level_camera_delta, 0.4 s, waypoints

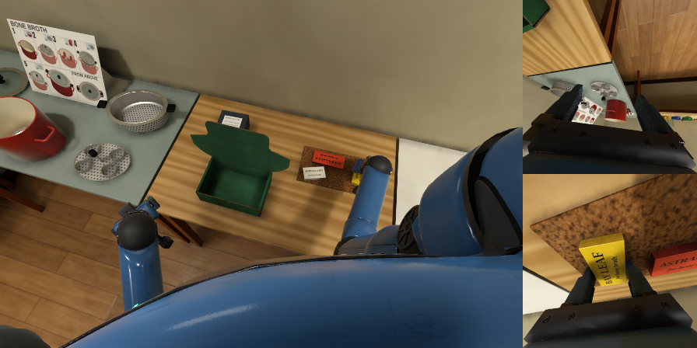R 396 871 465, 17 89 42, -93 0 37, 55. L -358 687 229, -46 77 45, -70 0 -72, 94. Base. Camera 895, 0 89 46, 100 0 0

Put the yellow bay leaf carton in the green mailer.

R500500500500500500494 L500500500 B500500500
